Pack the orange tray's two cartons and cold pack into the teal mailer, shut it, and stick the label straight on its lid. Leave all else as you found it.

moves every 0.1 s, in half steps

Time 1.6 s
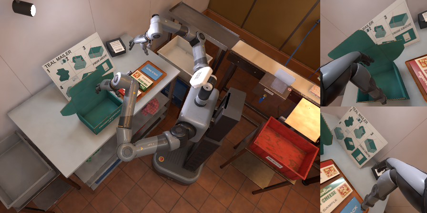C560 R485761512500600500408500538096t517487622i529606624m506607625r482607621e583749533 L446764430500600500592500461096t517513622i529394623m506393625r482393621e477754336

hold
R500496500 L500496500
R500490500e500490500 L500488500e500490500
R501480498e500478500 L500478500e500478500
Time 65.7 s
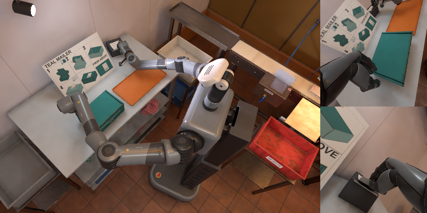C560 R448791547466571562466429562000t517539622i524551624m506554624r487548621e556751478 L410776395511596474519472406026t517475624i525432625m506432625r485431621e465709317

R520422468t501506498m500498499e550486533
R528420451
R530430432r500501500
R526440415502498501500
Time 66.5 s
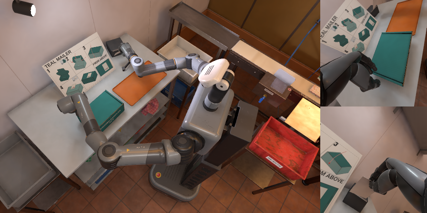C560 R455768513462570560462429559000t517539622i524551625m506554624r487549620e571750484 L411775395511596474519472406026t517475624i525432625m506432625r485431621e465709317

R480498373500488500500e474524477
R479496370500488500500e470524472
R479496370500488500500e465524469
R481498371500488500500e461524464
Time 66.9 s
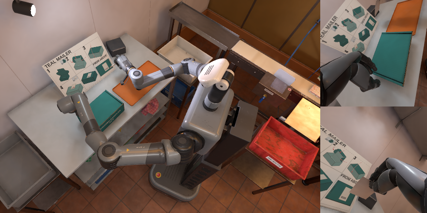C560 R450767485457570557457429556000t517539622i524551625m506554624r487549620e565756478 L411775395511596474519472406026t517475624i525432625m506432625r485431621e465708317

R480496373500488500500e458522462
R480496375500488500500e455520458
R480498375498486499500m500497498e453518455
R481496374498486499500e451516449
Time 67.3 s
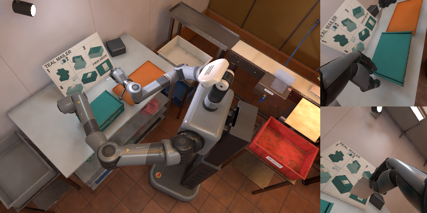C560 R446766456452570552452429552000t517539622i524551625m506553623r487549620e555760469 L411776394511596474519472406026t517475624i525432625m506432625r485431621e465709317

R482498376500488500500e451512446
R482500381500488500500e452510445
R483500386500488500500t501503499i500497499m500499500e457506443
R485502395500490500500t500501500i500499500m500500501e462504444
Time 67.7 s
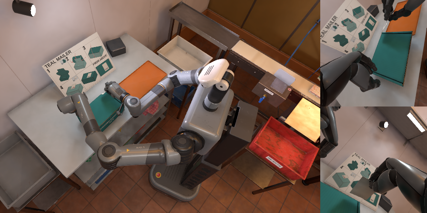C560 R442766430448570548448429547000t517539622i524551625m506553623r487549620e545762457 L410775394511596474519472406026t517475624i525432625m506432625r485431621e465709317

R485504402500490500500t500499500i500501500m500501500r500501500e465502446
R486508409498490499500t500498500i500502500m500502500r500502500e469500448
R490506433498492499500t500498500i500503500m500503500r500503500
R497502470t500498500m500503500r500503500
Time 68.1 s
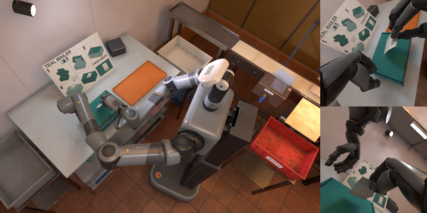C560 R439767411445571544445429544001t517537623i524553625m506555624r487550620e538762446 L410775394511596474519472406026t517475624i525432625m506432625r485431621e465708317

Rt500498500i500502500
hold
hold
Rt500499500
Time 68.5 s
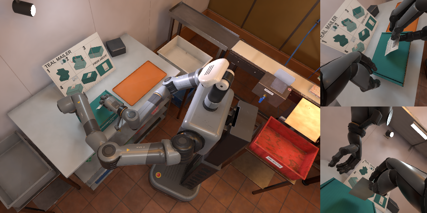C560 R439767410445571544444429544005t517535623i524554625m506557623r487552620e538762445 L411775395511596474519472406026t517475624i525432625m506432625r485431621e465709317

hold
hold
hold
R494500506499502502500
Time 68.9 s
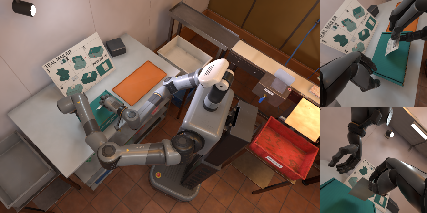C560 R439767410445571544444429544005t516534623i524554625m506557623r487552620e538762446 L411776394511596474519472406026t517475624i525432625m506432625r485431621e465709317

R484500514498502503500
R468498525494504506500t501501500
R457500535491506506500
R461508533492504505500
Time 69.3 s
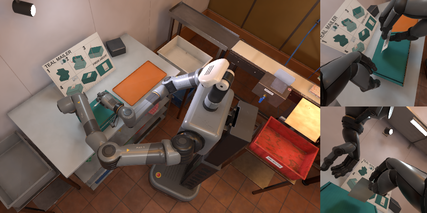C560 R432767415444571543448429548005t517535623i524554625m506557623r487552620e537761445 L411775394511596474519472406026t517475624i525432625m506432625r485431621e465709317

R471516524495504504500
R493522507
R512528491499500502500
R527534479e513512498
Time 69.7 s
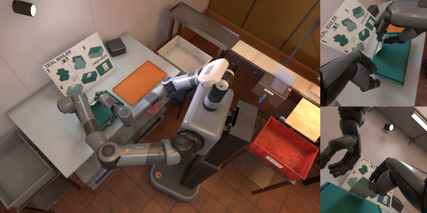C560 R430772417443570542450430551004t517535623i524554625m506557623r487552620e537762444 L410776394511596474519472406026t517475624i525432625m506432625r485431621e465709317

R532538475t499500500
R531540477
R526544481t499500499
R519544484
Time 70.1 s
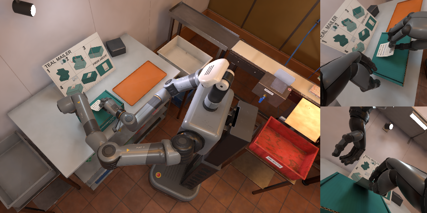C560 R436781412443570542451429551004t517535622i524554625m506557623r487552620e540765443 L411775394511596474519472406026t517475624i525432625m506432625r485431621e465709317

R515542488
R511538493
R508532495
R505520496t500500501
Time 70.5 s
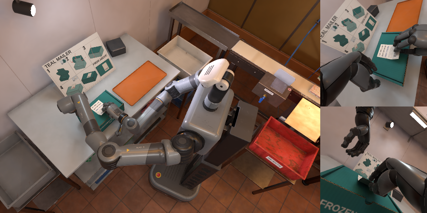C560 R439789410443570542451429551004t516535622i524554625m506557623r487552620e543767441 L411776394511596474519472406026t517475624i525432625m506432625r485431621e465709317

hold
hold
hold
L507504511
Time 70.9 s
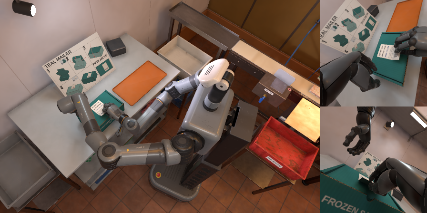C560 R439790410443570542451429551004t516535623i524554625m506557623r487552620e543768440 L411775394511596474519472406026t517475624i525432625m506432625r485431621e465709317

Rt501500500 L514510527
L526520549
L537530570
L544534581e500512549
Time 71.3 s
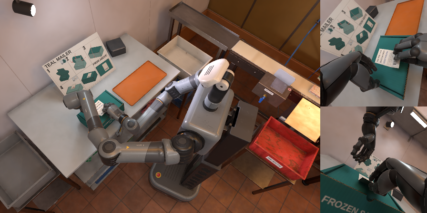C560 R439790410443570542451429551004t517535623i524554625m506557623r487552620e543768441 L416780404511596474519472406026t517475624i525432625m506432625r485431621e465711323

L542534577502502501500e501510552
R500500500 L533534558e503516537
Re495500504 L524536538
R500500500 L515534521
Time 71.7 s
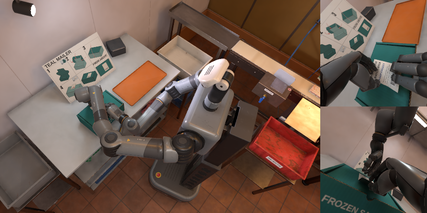C560 R439790410443570542450430551005t517535623i524554625m506557623r487553620e542768441 L423788418511596474518472406026t517475624i525432625m506432625r485431621e466714332

L510530511
L507522500
L511514490i500498500m500498500
L512514484498500499500
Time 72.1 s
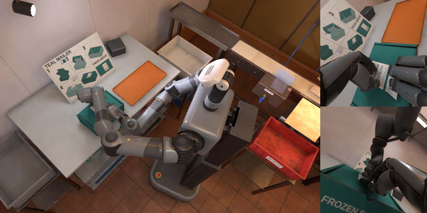C560 R439790410443570542451429551005t517534623i524554625m506557623r487553620e542767441 L425790419510596475519474405024t517475624i525434624m506434624r485431621e466716333

R501500498t500499499i500502500m500502500r500501500 L510514483i500496501m500497501
R506498494t500495500i501508500m500504501r499509501 L507512485m500497501
R511496490t499494500i501508500m500505501r499510501 L505514489i500496501
R518490483t499494500 Lm500497502
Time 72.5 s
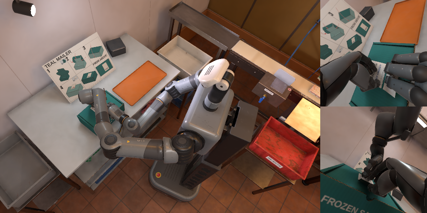C560 R440790410443570542451429551014t517530623i525560625m506561624r486560621e543768441 L426791418510596475519474405024t517475624i525435624m506434623r486432621e465715330

R528486477t499494500i500504500m500504500r500505500 L502512492i501494501m500496502
R547480473t499489500i501508500m500508500r499508500 L514512485i501492502m500494503
R568472474t499483499i501513500m500513500r499510500 L531512477i501491502m500492503r500498501
R585466489t499477498i502516500m500516500r499516500e538514526 L550512465i501490502
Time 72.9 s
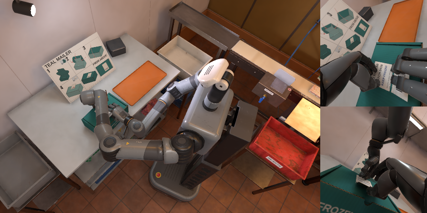C560 R449787406443570542451429551035t517518624i526569625m506569624r485569621e547770442 L430791415510596475519474405022t517475624i525437623m506435623r486433621e465715326

R594466511t499473497i502517500m500517500r499514501e547512543 L560514459i501488503m500491503
R590470541t500487500i501515500m500515500r499514500e557508561 L567518468i501491502m500494503
R583472563t501500501m500510500r499511500e563500569 L560518483
R575474569t501507502e576502560 L533518511m500496502
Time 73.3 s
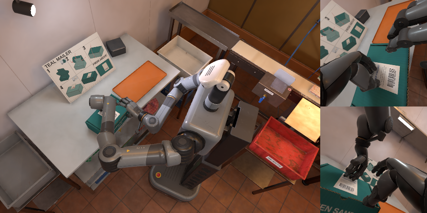C560 R469779412442570541450429551074t516498623i527588625m506588624r484586621e559772454 L441790410509597476519475405028t517475624i526430625m506430625r485431621e466712316

R565478563e579504544 L501518536
R539486540e549502523 L474514550i501493501m500494502
L451512550
L437514546i501491501m500492502
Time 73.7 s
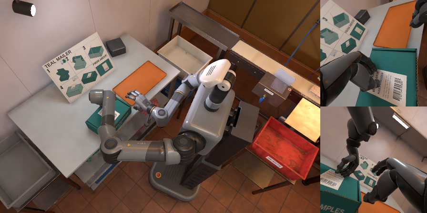C560 R479776421442570542450430551070t517503624i527589625m506590624r484590621e570772461 L438790419510596475519473405025t517475624i525434624m506434624r485431621e465714327

L434514535
L439514500i501490502m500491503
L448512466m500495502
L473512444i501489502m500503499e495494462
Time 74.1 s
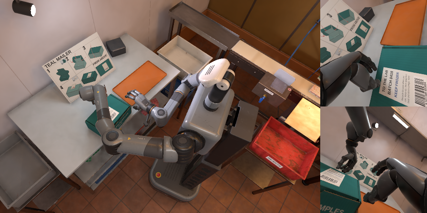C560 R478776421443571542451430551070t517503624i527589625m506590624r484590621e570772460 L426791421511596474518473406032t517475624i526427626m506426627r485431621e466717334

L505506442i500501500m500506498
L536500445i499507499
L557500448i499511499
L562500453i499509498
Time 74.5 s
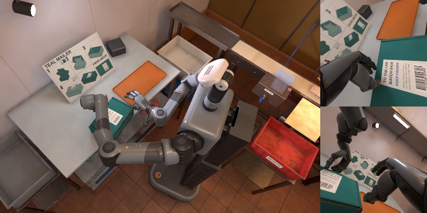C560 R478776421443571542450430551070t517503624i527589625m506590624r484590621e570772460 L431792409510596475519473406029t517475624i526428626m506431625r485431621e465714320

L557502457i499507498
L535502474
hold
Li500499501
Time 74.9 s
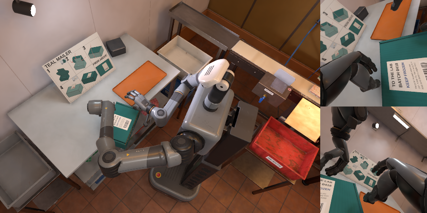C560 R478776421443571542450430551070t517503624i527589625m506590624r484590621e570772460 L439792403510596475519473406025t517475624i525435624m506431625r485431621e467713311

R501502503 L501500503i500497501
Le499492502
hold
hold
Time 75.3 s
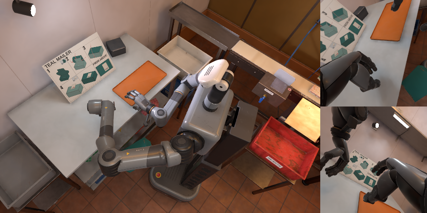C560 R478776421443571542450430551070t517503624i527589625m506590624r484590621e570773460 L439793403510596474519473406027t517475624i525432625m506431625r485431621e466712312

hold
R500500500
hold
hold
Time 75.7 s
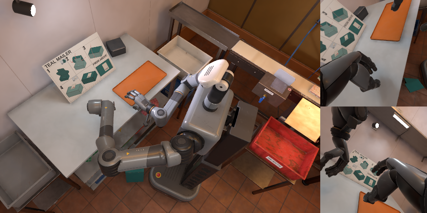C560 R478776421443571542450430551070t517503624i527589625m506590624r484590621e570773460 L439792403510596474519473406027t517475624i525432625m506431625r485431621e466712312

hold
hold
hold
B499500501
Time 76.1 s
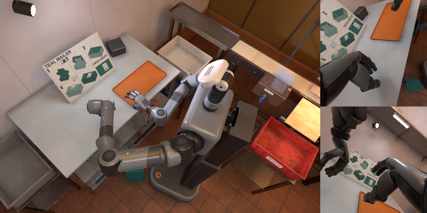C560 R478776421443571542450430551070t517503624i527589625m506590624r484590621e570773460 L439792403510596474519473406027t517475624i525432625m506431625r485431621e466712312

B490500505
B476500512
B461499518
B454499521
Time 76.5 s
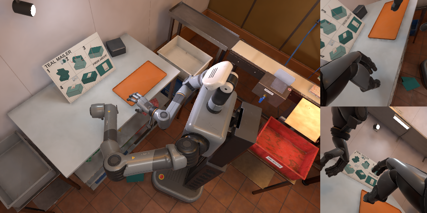C560 R483777415442571540448430549070t517503624i527589625m506590624r484590621e575773456 L445793395512596474521472406027t517475624i525432625m506431625r485431621e477712305

R511494493 L510492492 B453499521
L503498499 B461499517
B475500511
hold
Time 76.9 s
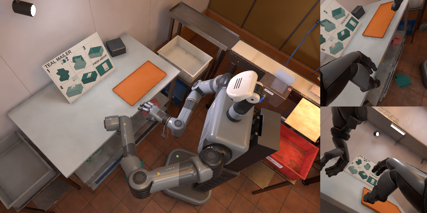C560 R499775401439570537447429546070t517503624i527589625m506590624r484590621e586773449 L462792380512596476527473408027t517475624i525432625m506431625r485431621e496712292

hold
B500500500
B498500502
B496500503
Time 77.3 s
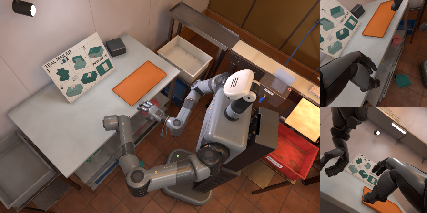C560 R498777403440571537446430547070t517503624i527589625m506590624r484590621e586773449 L461793381513596475526472408027t517475624i525432625m506431625r485431621e496712293

B495500503
B495500503
B495500503
B493500504
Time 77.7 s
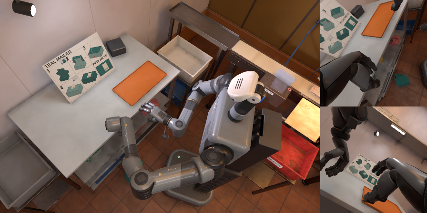C560 R500776401439571536446430546070t517503624i527589625m506590624r484590621e588773448 L463793379513596475527473408027t517475624i525432625m506431625r485431621e499712291

B492500504
B492500504
R503498499 B491500504
B491500505
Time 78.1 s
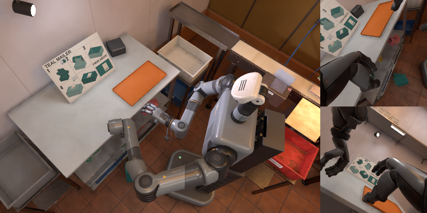C560 R503776398439571536445430545070t517503624i527589625m506590624r484590621e590773447 L467792376513596475528473408027t517475624i525432625m506431625r485431621e503712288

B491500505
B490500504
B489500504
B489500505
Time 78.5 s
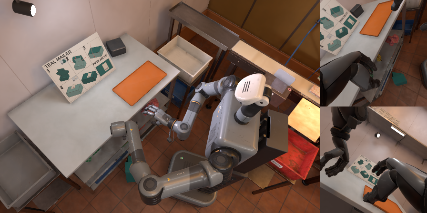C560 R506776396438571535445430545070t517503624i527589625m506590624r484590621e593773445 L470793373513596476530473408027t517475624i525432625m506431625r485431621e508712286

B490500505
B490500505
B489500505
B489500505
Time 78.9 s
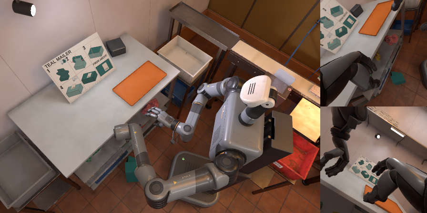C560 R510776393438571534444430544070t517503624i527589625m506590624r484590621e596773444 L474793370514596476531473409027t517475624i525432625m506431625r485431621e514712283

B490500505
B490500505
B490500505
B491500504
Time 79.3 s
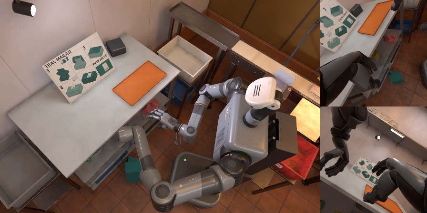C560 R514776390437571533443430543070t517503624i527589625m506590624r484590621e599773442 L478793366514596476532473409027t517475624i525432625m506431625r485431621e519712280

B491500504
B492500504
B492500504
B493500503
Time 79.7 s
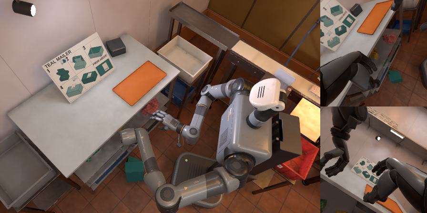C560 R517776387437571532443430542070t517503624i527589625m506590624r484590621e601773441 L482792363514596476533473410027t517475624i525432625m506431625r485431621e523712278

B494500502
B495500502
B496500502
B496500502
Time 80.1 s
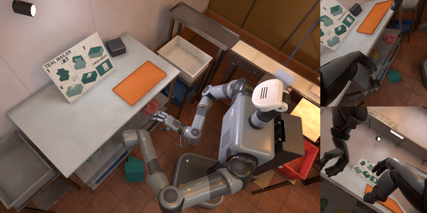C560 R519776386437571532443430542070t517503624i527589625m506590624r484590621e603773440 L484793362514596476534473410027t517475624i525432625m506431625r485431621e526712276

hold
B498500501
hold
hold
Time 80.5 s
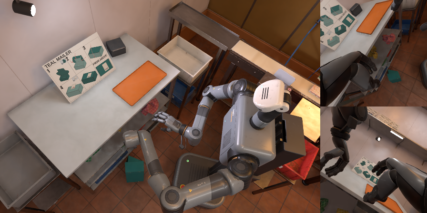C560 R520776385437571532442430542070t517503624i527589625m506590624r484590621e604773440 L485793361515596476534473410027t517475624i525432625m506431625r485431621e527712276

hold
hold
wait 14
Li500498500
Lt499510502i501486501m500494501r500499500
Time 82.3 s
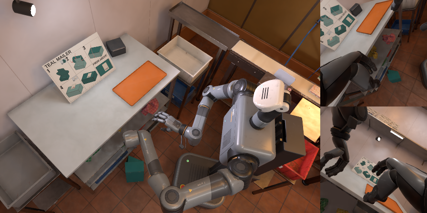C560 R520776385437571532442430542070t517503624i527589625m506590624r484590621e604773440 L485793361515596476534473410027t517475624i525432625m506431625r485431621e527712276

Lt499532500i503470498m500479500r499487500
Lt500549492i505454490m500454493r497465497
Lt501549482i505453481m500449485r495448487
Lt501533483r495453483
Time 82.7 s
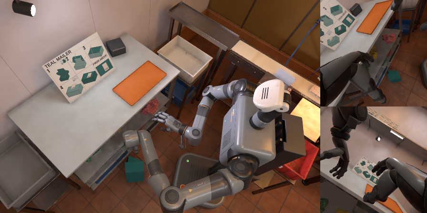C560 R520776385437571532442430542070t517503624i527589625m506590624r484590621e604773440 L485793361515596476534473410096t517520619i530386617m506390620r482398619e527712276

Li502484490r497472485
Lm500491493
Lm500495496r500496497
Lt500503496m500496497
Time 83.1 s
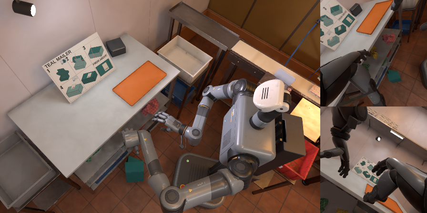C560 R520776385437571532442430542070t517503624i527589625m506590624r484590621e604773440 L485793361515596476534473410096t517536608i532370607m506370608r480370604e527712276

hold
Lt500501499
Re524516484
Re550530468
